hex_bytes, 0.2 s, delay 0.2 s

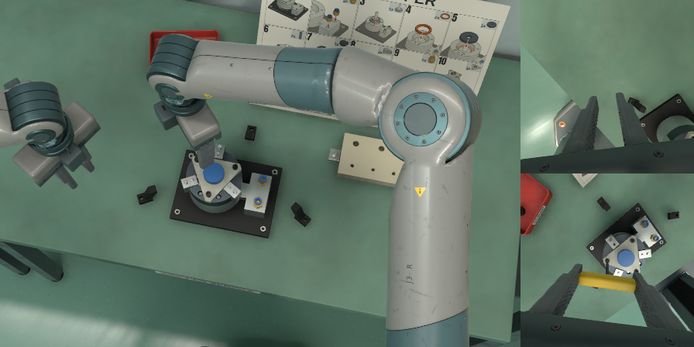R -101 1119 438, -1 100 0, 51 0 -86, 79. L -298 1169 395, 0 100 0, 66 0 75, 29. Base. Camera 1328, 1 95 32, 100 -1 0

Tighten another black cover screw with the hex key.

7FF7F47F77F87F42C2760800800800800800800C61800800800
